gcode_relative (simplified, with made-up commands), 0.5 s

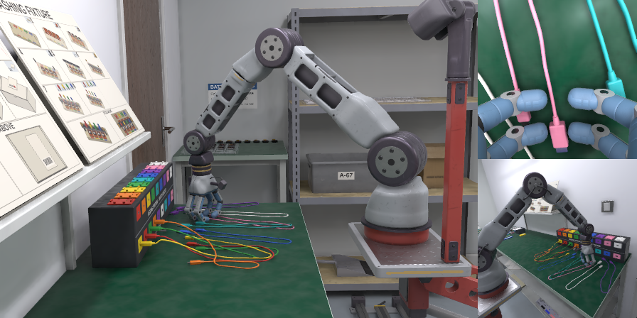R 794 -296 -1, -4 -5 -100, 58 81 -7, 18, tips 18 -16 129, 18 18 130, -18 18 130, -18 -18 131. Base. Camera 656 1374 476, 2 -99 -17, -100 -1 -2

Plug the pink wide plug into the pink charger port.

G91 G1 X0.1 Y-0.5 Z-2.4 A0.0 B0.0 C0.0 S5.8
M100 (thumb) 0.0 4.4 0.2
M100 (index) 0.0 -5.8 -0.2
M100 (middle) 0.0 -0.7 -0.3
M100 (ring) 0.0 0.2 0.1
